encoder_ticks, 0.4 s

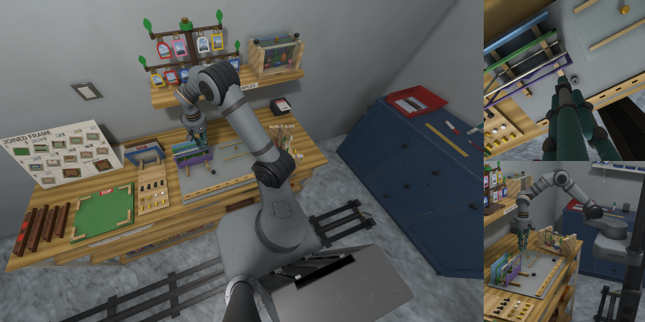R joints 13 -42 41 91 -15 56 -1, 572 158 189, -1 -1 -100, 26 -97 0, 21. Torso joints 864. Camera 5 145 864, 51 -18 -84, -34 -94 0
2201,1569,2514,3085,1875,2691,2035,21,864

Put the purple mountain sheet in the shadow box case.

2137,1569,2628,2947,1868,2713,1924,21,863
